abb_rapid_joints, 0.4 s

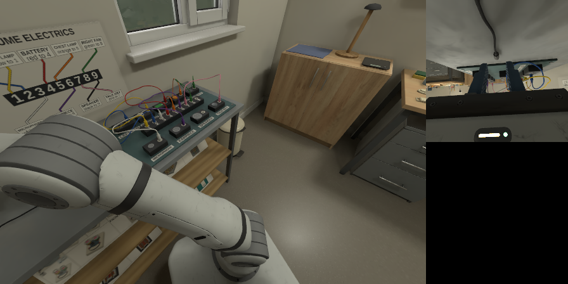R joints -62 35 75 -39 103 -49, 421 394 849, 32 -70 -64, 91 41 0, 30. Torso joints 212. Base. Camera -3 116 1245, 63 -29 -71, -42 -91 0
MoveAbsJ [-62.2,35.4,75.1,-38.5,102.8,-49.0], vmax, fine, tool0;
g_MoveTo 29.7;
Set_torso [211.7];
Set_base [0.0,0.0,0.0];

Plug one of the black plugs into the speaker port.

MoveAbsJ [-61.6,34.7,76.8,-38.6,101.5,-48.6], vmax, fine, tool0;
Set_base [0.3,0.0,0.0];
